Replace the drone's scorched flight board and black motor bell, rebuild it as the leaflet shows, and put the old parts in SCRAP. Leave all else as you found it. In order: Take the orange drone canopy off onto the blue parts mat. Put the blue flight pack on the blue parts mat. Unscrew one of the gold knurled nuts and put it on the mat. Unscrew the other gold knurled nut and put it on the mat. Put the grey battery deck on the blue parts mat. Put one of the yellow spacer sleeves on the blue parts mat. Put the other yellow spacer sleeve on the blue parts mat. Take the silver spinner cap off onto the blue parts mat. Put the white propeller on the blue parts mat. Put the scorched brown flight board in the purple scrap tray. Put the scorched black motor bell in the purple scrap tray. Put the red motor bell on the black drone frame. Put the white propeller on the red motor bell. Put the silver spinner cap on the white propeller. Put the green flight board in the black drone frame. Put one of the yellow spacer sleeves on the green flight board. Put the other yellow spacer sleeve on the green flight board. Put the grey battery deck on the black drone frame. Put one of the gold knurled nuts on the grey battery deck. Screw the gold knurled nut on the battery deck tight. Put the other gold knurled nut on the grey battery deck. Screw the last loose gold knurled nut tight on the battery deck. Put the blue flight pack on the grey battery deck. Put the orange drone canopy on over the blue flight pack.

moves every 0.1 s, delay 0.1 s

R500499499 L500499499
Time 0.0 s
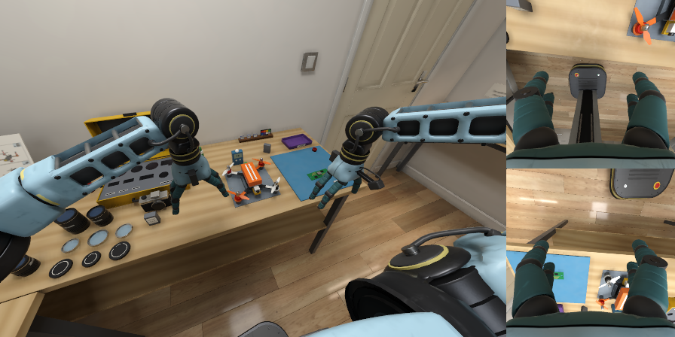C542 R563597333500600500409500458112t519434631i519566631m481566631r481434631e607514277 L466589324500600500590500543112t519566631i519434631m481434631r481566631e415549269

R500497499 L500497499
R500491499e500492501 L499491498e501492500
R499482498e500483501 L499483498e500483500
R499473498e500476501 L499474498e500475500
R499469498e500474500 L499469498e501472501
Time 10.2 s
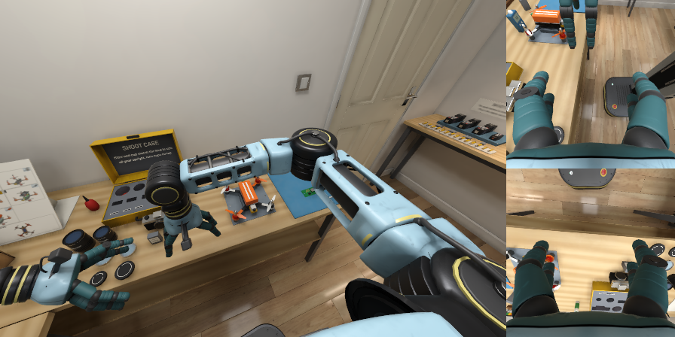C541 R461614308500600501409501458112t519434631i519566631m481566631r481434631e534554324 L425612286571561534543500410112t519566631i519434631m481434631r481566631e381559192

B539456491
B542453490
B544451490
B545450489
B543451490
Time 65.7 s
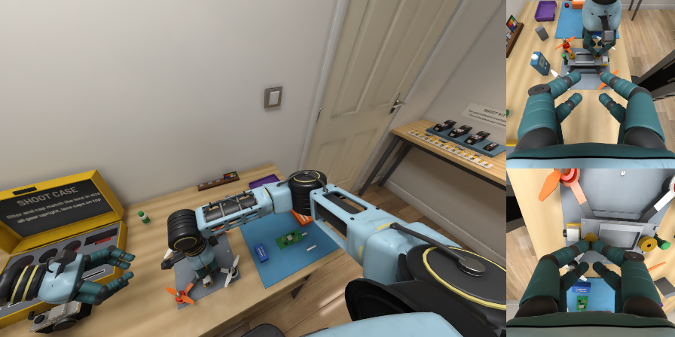C541 R467641301505600505443499582004t519490630i519510630m481511631r481490631e537579321 L423616287572562532541500409025t519521631i519479631m481479631r481521631e381562195

R492506504501430498500e493486503
R492506502502430499500t500497502e493486503
R492506500502431500500e495486503
R492506498502431500500
R493506496502431500500
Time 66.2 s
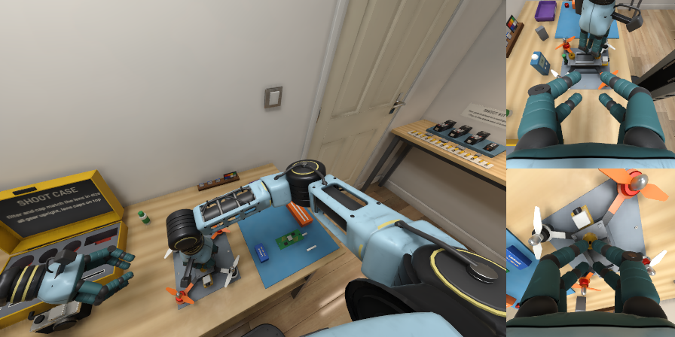C541 R463641303499600508400499493003t519490631i519509631m481511631r481490631e535573323 L423616287572562532541500409025t519521631i519479631m481479631r481521631e381562195

R493506494502431500500i500503501
R495506493501431500500
R496506492501431500500
R498506491501431501500e497492501
R500506490501431501500t499497502i500504502e497492501
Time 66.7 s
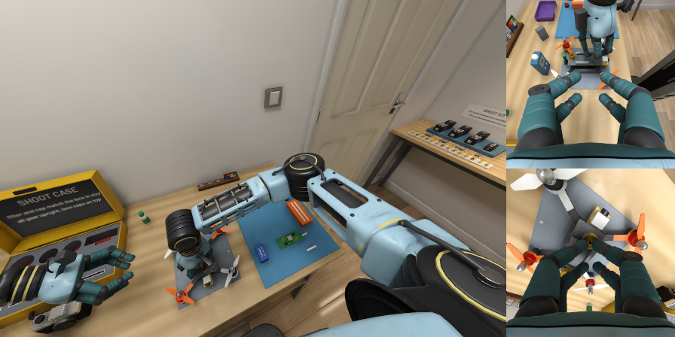C541 R460641300493600503455500411003t519490631i519509631m481511631r481490631e534569323 L423616287572562532541500409025t519521631i519479631m481479631r481521631e381562195

R502506490501431501500e498493501
R504506490500431501500e500496501
R506507491500431501500e498497500
R507507492499431501500e499498500
R509507493499431501500i500504501e499497500
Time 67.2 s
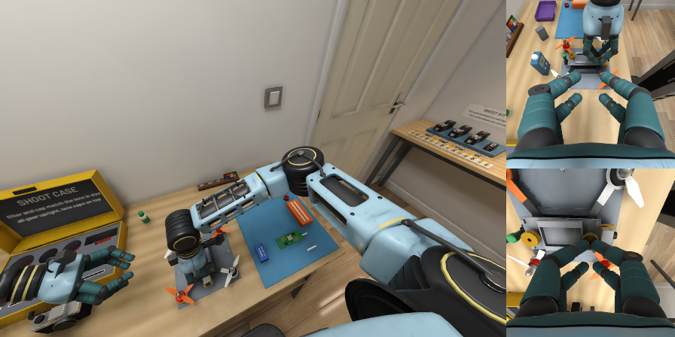C541 R460641296494600496553500415003t519490631i519510631m481511631r481490631e533565324 L423616287572562532541500409025t519521631i519479631m481479631r481521631e381562195

R510507495499431501500t499496501
R511507497499431501500i500505501
R511506498499434500500t499495502
R509501499499454500500i500504502
R506497499498476500500
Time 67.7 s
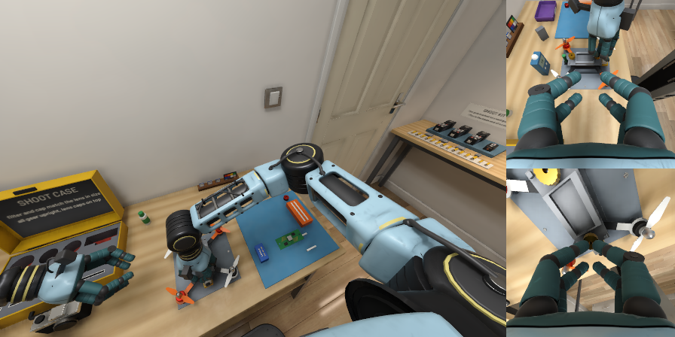C541 R464641294500600493600500501004t518491630i519510630m481511631r481490631e532563324 L423616287572562532541500409025t519521631i519479631m481479631r481521631e381562195

Rt499494502
R502497499499497500500i500499500
Rt500502499i500497499
Rt501504499
hold
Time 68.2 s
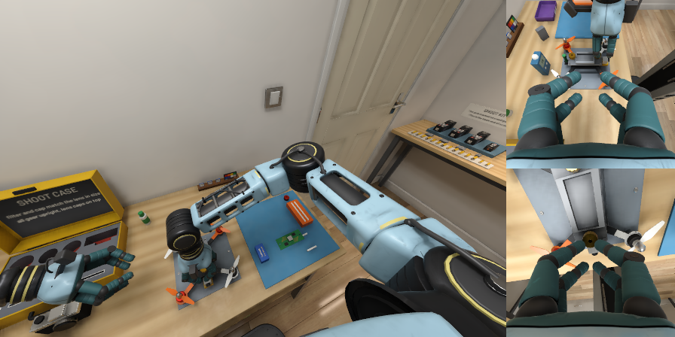C541 R465640294502600492597500522011t518485632i519513632m481511631r481490631e533562324 L423616286572562532541500409025t519521631i519479631m481479631r481521631e381561195

R501500500500504500500t501496499i500505499m500506500r500494500
R498500500500523500500t500487499i500513499m500513500r500486500e500501500
R494500500500544500500i500513500
R492499501500560500500t500492500i500509500m500509500r500491500e500502500
R492499502500565500500e501502500
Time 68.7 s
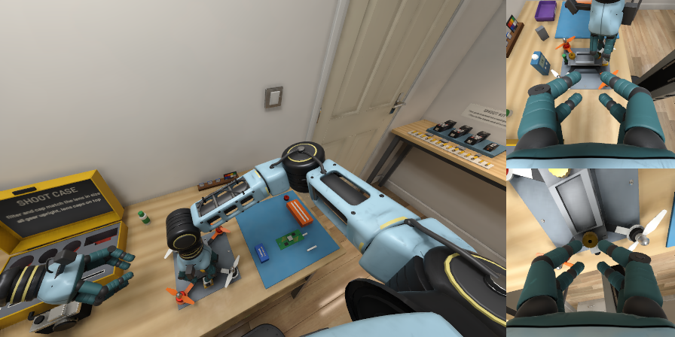C541 R464640294500600491600500499025t518479631i519520631m481520631r481480631e533563324 L423616286572562532541500409025t519521631i519479631m481479631r481521631e381561195

R493499504500567500500e501502500
R494499505500567500500
R495500507500567500500
R497499508500567500500
R498499509500567500500
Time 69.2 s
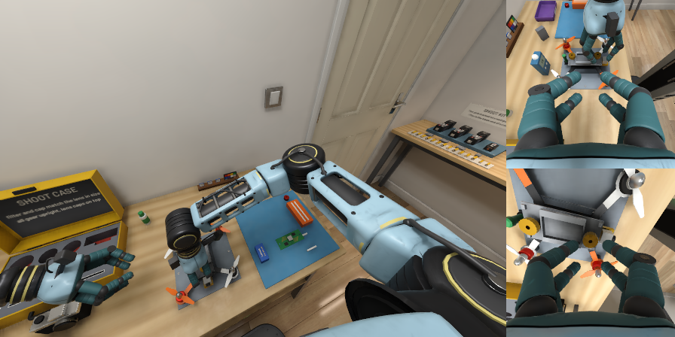C541 R460640296493600495553500415032t519476631i519524631m481524631r481476631e533564324 L423616286572562532541500409025t519521631i519479631m481479631r481521631e381561195

R500499509500567500500e499504499
R503500509500567500500e499503499
R505500509500567500500
R507499508500567500500
R508499507499567500500
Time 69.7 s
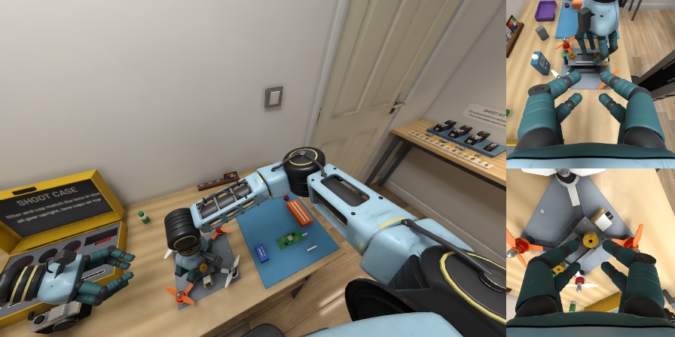C541 R460640300493600504455500411032t519476631i519524631m481524631r481476631e534566323 L423616286572561532541500409025t519521631i519479631m481479631r481521631e381561195

R509499505499567500500
R510500504499568500500e502508499
R511499502500568500500e502507499
R511499500500564500500e503508499
R508499499500544500500e502506499
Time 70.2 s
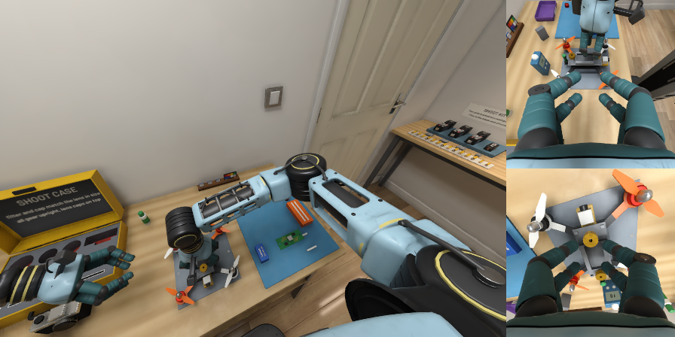C541 R464639303499600507400500492032t519476631i519524631m481524631r481476631e535570323 L423616286572562532541500409025t519521631i519479631m481479631r481521631e381561195

R505500499500522500500
hold
R501500499500501500500
hold
R501500499
